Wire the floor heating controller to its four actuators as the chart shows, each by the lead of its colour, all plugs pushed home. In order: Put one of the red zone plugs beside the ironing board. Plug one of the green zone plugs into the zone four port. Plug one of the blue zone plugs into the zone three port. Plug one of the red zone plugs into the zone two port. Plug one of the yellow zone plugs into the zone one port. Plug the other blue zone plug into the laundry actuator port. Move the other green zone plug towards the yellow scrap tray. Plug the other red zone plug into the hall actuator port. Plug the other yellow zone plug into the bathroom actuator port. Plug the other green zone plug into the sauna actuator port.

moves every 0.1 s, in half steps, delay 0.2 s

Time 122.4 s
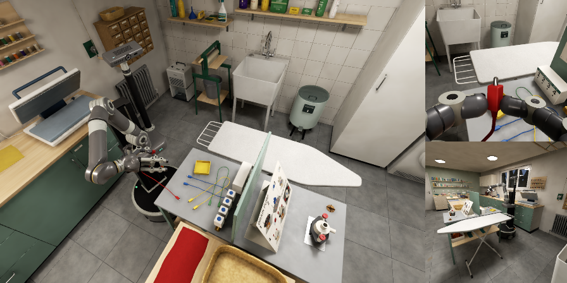C549 R407709412567536565570500428012t500479658i530610669m500514660r470609669e337668461

Re472506493
Re472506493
Re472508491
R500500500e470510491
Re466512489
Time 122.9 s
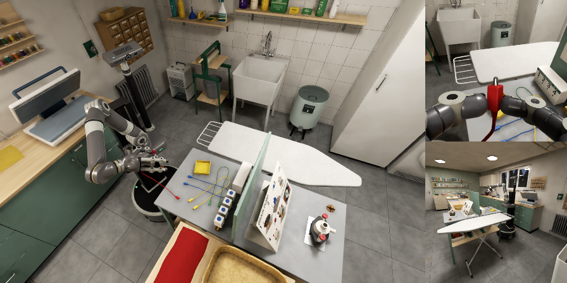C549 R407709412567536565570500428012t500479658i530610669m500514660r470609669e331670460

Re464512489
Re464514487
Re463516485
Re461520485
Re459522482
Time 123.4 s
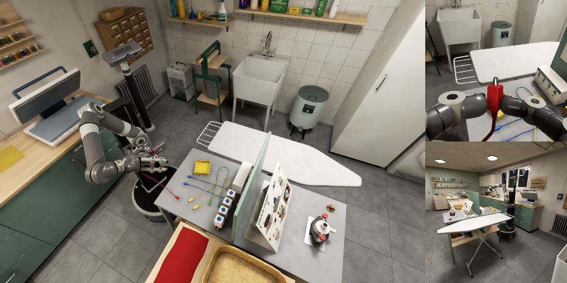C549 R407709412567536565570500428012t500479658i530610669m500514660r470609669e321673456

Re459524480
Re459528478
Re459530476
Re461532477
Re461536475
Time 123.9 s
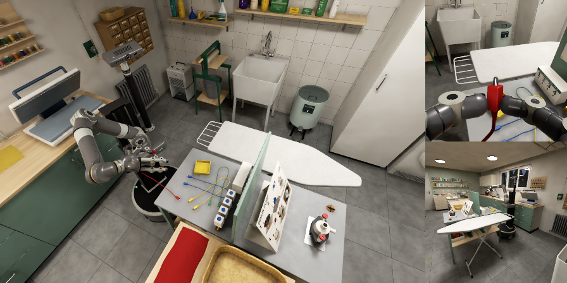C549 R407709412567536565570500428012t500479658i530610669m500514660r470609669e310680451

Ri500506495e463538473
Re465540471
Re467542471
Re469544469
Re471546469
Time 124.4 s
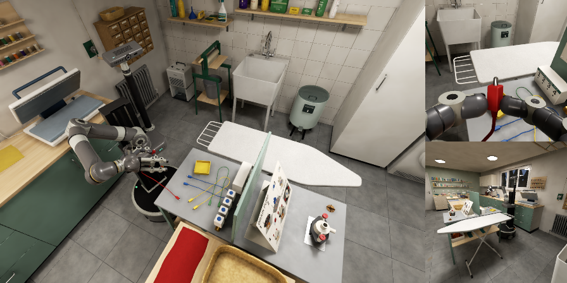C549 R407709412567536565570500428012t500479658i530610669m500514660r470609669e299690444

Re475548467
Re479550467
Re481552465
Re483554465
Re489554464
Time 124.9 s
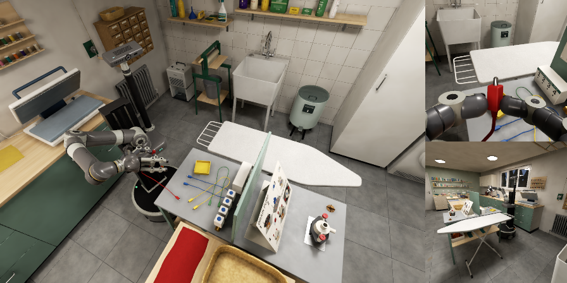C549 R407709412567536565570500428012t500479658i530610669m500514660r470609669e292703435

Re493554466
Re495554466
Re499554466
Re503554466
Re507554466
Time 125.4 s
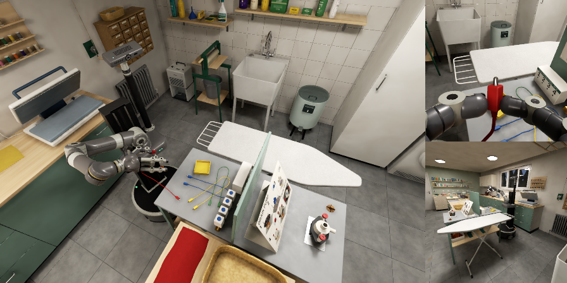C549 R407709412567536565570500428012t500479658i530610669m500514660r470609669e289718425

Re511556464
R502500502e513550468
R511500514498500502500e507528484
R523500533498504504500
R538502557494506506500
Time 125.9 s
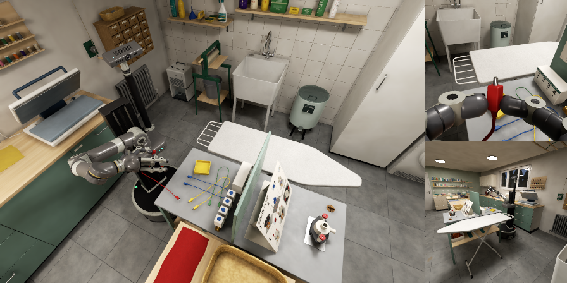C549 R407709412567536565570500428012t500479658i530610669m500514660r470609669e291733416

R551506574492510506500
R565514586490514508500t500503498i500505496m500495497r500499500e495464520
R573520593490516510500i500504497m500494497r500498501
R577534595490518510500t500504498i500503498r500496502
R579548595490520510500i500501499m500493496r500493504
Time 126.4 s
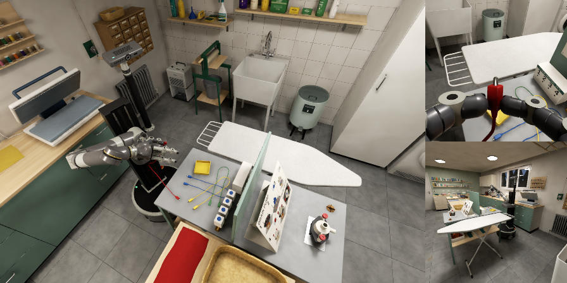C549 R421711431569545556563499422011t500479658i530610669m500514660r470608669e290727419

R579562589490522510500t500504498i500499500m500492496r500492505
R579574583492522512500r500492504e529422535
R579580579492524512500i500501499r500494503e542410542
R577584573490524512500e558406544
R572584563492522512500r500497501e572412543
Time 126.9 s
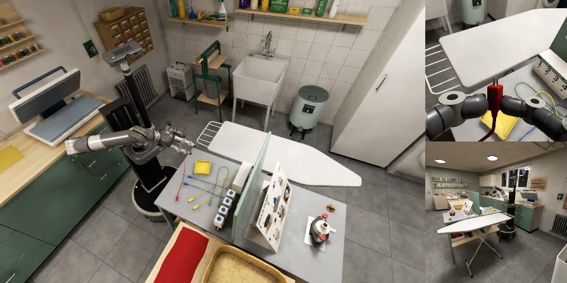C549 R444728455572558538548498412011t500479658i530604673m500514660r470599675e295708428

R566582552494520512500e581422539
R553568540494518510500e575432541
R537552531494512508500
R519530515496508504500
hold
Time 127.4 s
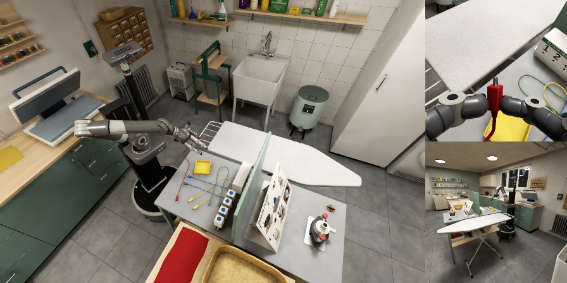C549 R461749470570568520532496405011t500480658i530603673m500514660r470595676e315685439

Rt500503499i500505497m500494497
R500500500t500502500i500506496m500496498r500502499
Ri500509494r500507497
Ri500508494r500510495
Rt500502499i500509494r500510495
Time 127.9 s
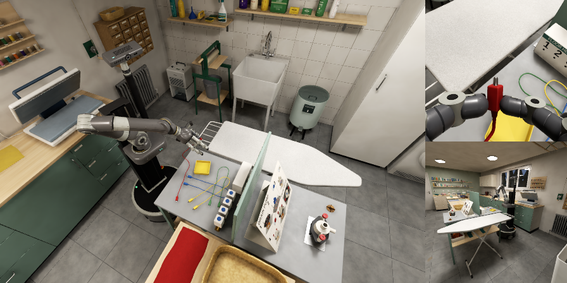C549 R463752471570569518529495405011t500479658i530606672m500514660r470596676e320680443

Rr500507496
Re500494512
Ri500505496r500503498e501484530
Re501480538
Re503480538
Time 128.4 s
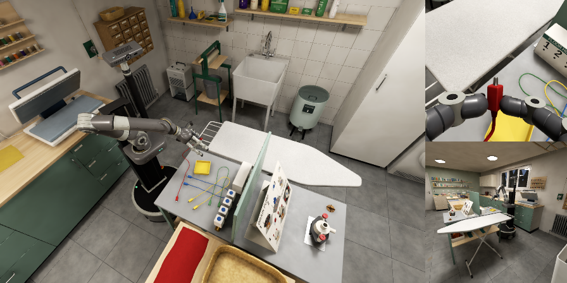C549 R463752471570569518530495405012t500479658i530613667m500514660r470607670e320680444

Re503480538
Re503482538
Re503484536
Re505486534
Re505486534
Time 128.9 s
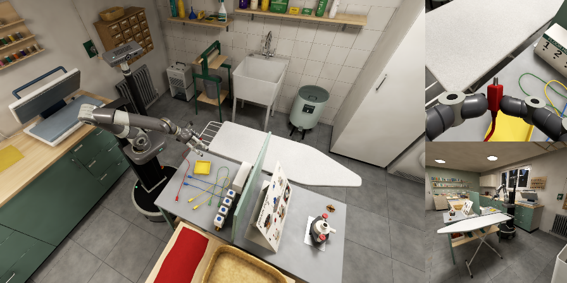C549 R463752471570569518529495405012t500479658i530612667m500514660r470609669e320674455

Re507486536
Re507488536
Re507488534
Re507490532
hold
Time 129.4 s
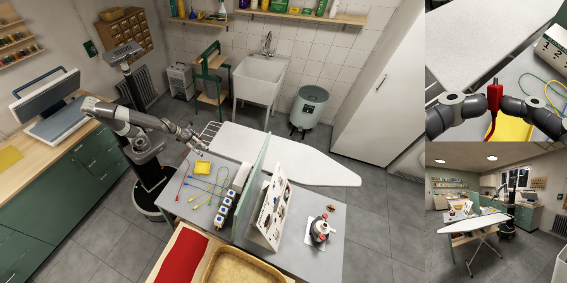C549 R463752471570569518529495405012t500479658i530612667m500514660r470609669e322670465

hold
hold
hold
Re498502490
Re495508476
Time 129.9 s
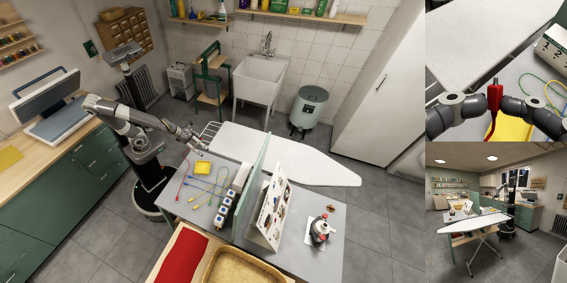C549 R463752471570569518529495405012t500479658i530612667m500514660r470609669e323669469

Re493510468
Re493512468
Re495512468
Re495512468
Re495512468
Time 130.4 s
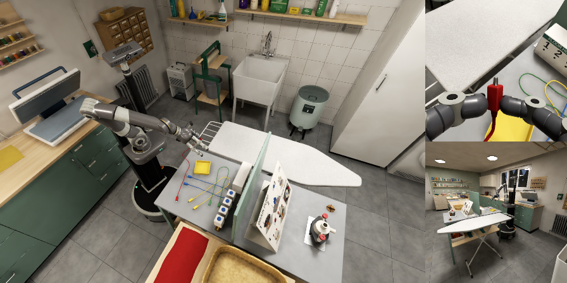C549 R463752471570569518529495405012t500479658i530612667m500514660r470609669e321671463

Re495514468
Re497514468
Re497516468
Re497516468
Re497516466
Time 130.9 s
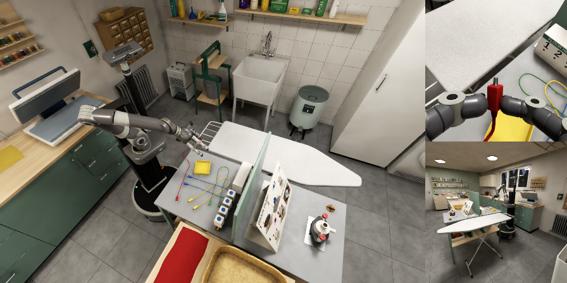C549 R463752471570569518530495405012t500479658i530612667m500514660r470609669e320675454

Re499518466
Re499520466
Re499522464
Re501522462
Re503524460
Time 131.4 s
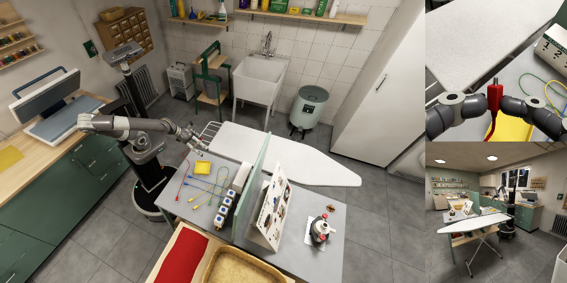C549 R463752471570569518529495405012t500479658i530612667m500514660r470609669e320680444

Re504528458
Re504530458
Re506532456
Re508536454
Re510540454
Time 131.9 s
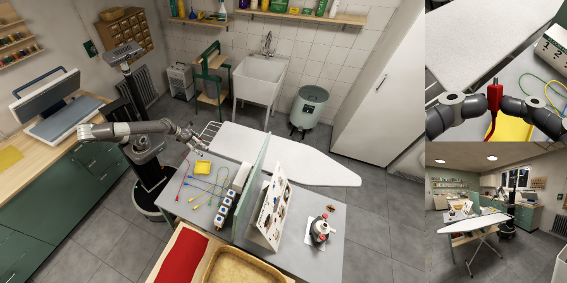C549 R463752471570569518529495405012t500479658i530612667m500514660r470609669e320687433

Re514542454
Re516544453
Re518546453
Re522550455
R506506504500502502500e527530471
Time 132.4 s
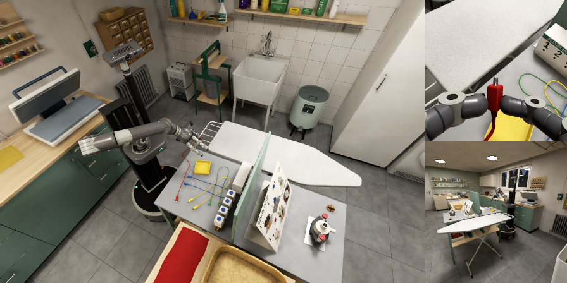C549 R463752471570569518530495405012t500479658i530612667m500514660r470609669e324699420

R520518513498506504500e536492497
R537538527498510506500e557454524
R553560538496514510500t500503498e582426545
R557572538496518512500i500503498r500499501e600422560
R553574530496520512500t500504498i500502499m500495497r500497502e602434564
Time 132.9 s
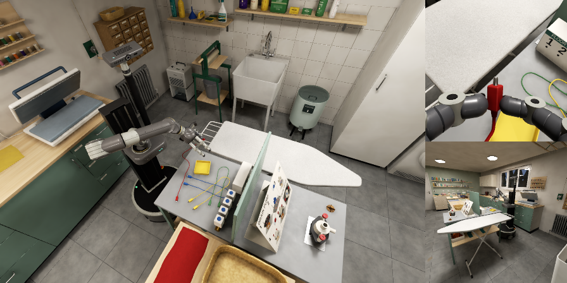C549 R469758475568572513524495403012t500479658i530612667m500514660r470609669e334701415

R547574520494520512500i500499500m500494497r500494504e600450562
R542576508495518514500t500504498i500497502m500493496r500492504e598468554
R540578495495520516500i500495503r500493504e595486542
R541582485495520516500t500505498i500492505m500492496r500494503
R541586485497520516500r500494503
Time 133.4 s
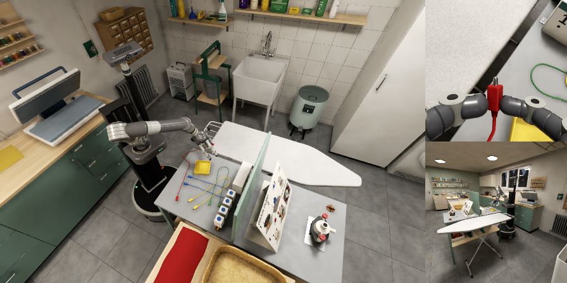C549 R481777480560580500509493401011t500479658i530611668m500514660r470603672e362686431

R535584481497520514500i500493504
R527576477498518510500
R521564475500512508500i500496502e554536492
R517552473500508506500e539534485
R515542477i500497501r500499500
